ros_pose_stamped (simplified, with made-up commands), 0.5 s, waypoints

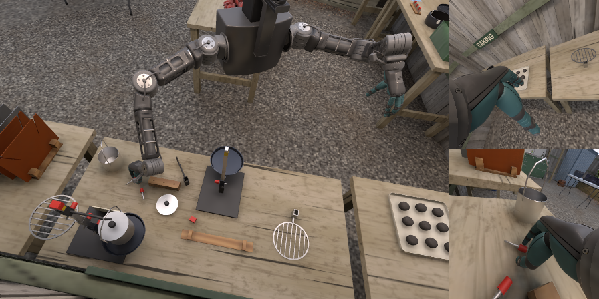R 380 -719 15, 12 -28 -95, -91 -41 1, 19, tips 15 23 124, 15 70 126, 6 44 75, -10 40 67. L 556 324 418, 0 0 -100, -100 0 0, 96, tips 15 12 123, 21 -106 124, 4 -106 125, -13 -107 122. Base. Camera 954 -528 1063, -49 23 -84, 33 94 7
right_pose: {position: {x: 0.3803, y: -0.7187, z: 0.0150}, orientation: {x: 0.829, y: -0.538, z: 0.125, w: 0.085}}
right_gripper: {position: 0.0186}
right_thumb: {thumb_x: 0.0146, thumb_y: 0.0233, thumb_z: 0.1237}
right_index: {index_x: 0.0149, index_y: 0.0702, index_z: 0.1255}
right_middle: {middle_x: 0.0063, middle_y: 0.0436, middle_z: 0.0748}
right_ring: {ring_x: -0.0101, ring_y: 0.0402, ring_z: 0.0666}
left_pose: {position: {x: 0.5563, y: 0.3239, z: 0.4182}, orientation: {x: 0.707, y: -0.707, z: 0.000, w: 0.000}}
left_gripper: {position: 0.0960}
left_thumb: {thumb_x: 0.0151, thumb_y: 0.0120, thumb_z: 0.1231}
left_index: {index_x: 0.0211, index_y: -0.1057, index_z: 0.1242}
left_middle: {middle_x: 0.0040, middle_y: -0.1062, middle_z: 0.1253}
left_ring: {ring_x: -0.0125, ring_y: -0.1069, ring_z: 0.1215}
base: {forward: 0.0000, left: 0.0000, turn_left: 0.000}

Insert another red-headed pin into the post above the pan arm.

right_pose: {position: {x: 0.3801, y: -0.7187, z: 0.0148}, orientation: {x: 0.829, y: -0.538, z: 0.125, w: 0.086}}
right_gripper: {position: 0.0103}
right_thumb: {thumb_x: 0.0148, thumb_y: 0.0287, thumb_z: 0.1245}
right_index: {index_x: 0.0149, index_y: 0.0642, index_z: 0.1255}
right_middle: {middle_x: 0.0062, middle_y: 0.0435, middle_z: 0.0749}
right_ring: {ring_x: -0.0101, ring_y: 0.0402, ring_z: 0.0667}
left_pose: {position: {x: 0.5561, y: 0.3245, z: 0.4185}, orientation: {x: 0.707, y: -0.707, z: 0.000, w: 0.000}}
